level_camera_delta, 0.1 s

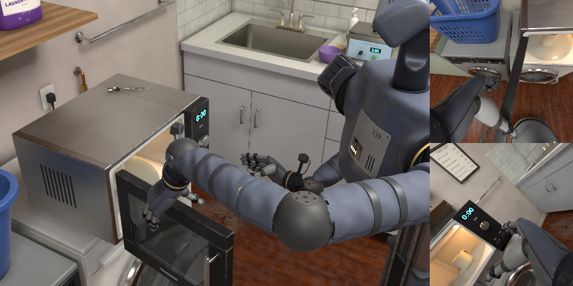R 104 939 1311, -100 6 0, 0 0 100, 96, tips 15 -13 123, 21 106 124, 4 106 125, -13 107 122, -28 105 102. L -85 773 907, 37 87 32, 92 -39 0, 96, tips 15 12 123, 21 -106 124, 4 -106 125, -13 -107 122, -28 -104 102. Camera 1913, 0 54 84, 100 -1 0

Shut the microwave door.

R510501503500500500500t500500500i500500500m500500500r500500500l500499500 L500500500500500500500
